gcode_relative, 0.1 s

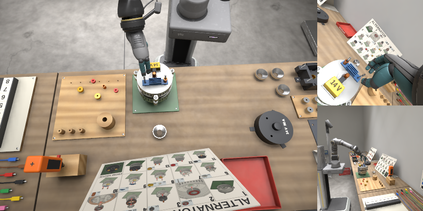R 485 -167 217, 5 3 -100, 96 27 5, 24, tips 12 21 104, 20 58 106, 5 57 105. Base. Camera 781 -99 674, -35 -2 -94, -9 100 1

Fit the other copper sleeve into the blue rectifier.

G91 G1 X-2.6 Y-24.6 Z-10.8 A0.0 B0.4 C-3.1 S24.3
